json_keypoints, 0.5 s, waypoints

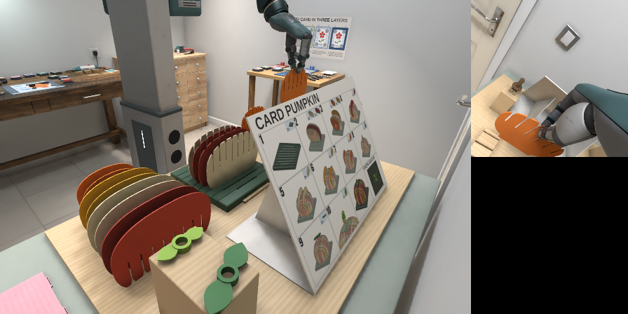R -52 -611 1121, -1 -7 -100, -21 -98 7, 0, tips 15 42 125, 16 55 125, 7 44 67. Base. Camera -747 -929 1246, 71 52 -47, 60 -80 1
{"arm": {"points": [-50.9, -602.8, 1240.2, -50.3, -601.5, 1119.8, -54.5, -621.0, 1121.2], "thumb": [14.9, 42.1, 124.6], "index": [16.4, 55.1, 125.0], "middle": [6.8, 43.8, 67.2]}, "base": [0.0, 0.0, 0.000]}

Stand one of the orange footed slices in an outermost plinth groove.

{"arm": {"points": [-47.3, -602.0, 1240.4, -46.9, -601.1, 1120.0, -51.0, -620.6, 1121.5], "thumb": [16.0, 47.1, 122.6], "index": [17.2, 50.2, 123.4], "middle": [6.8, 43.7, 67.0]}, "base": [-14.8, 0.0, 0.001]}
